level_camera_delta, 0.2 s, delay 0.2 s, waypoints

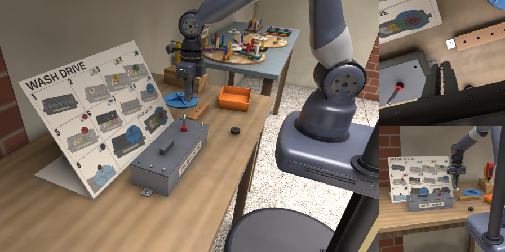R 15 373 811, 0 100 0, 40 0 91, 8. Base. Camera 493, 2 51 86, 100 -4 0

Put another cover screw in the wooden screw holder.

R533540587501501500492 B500499500
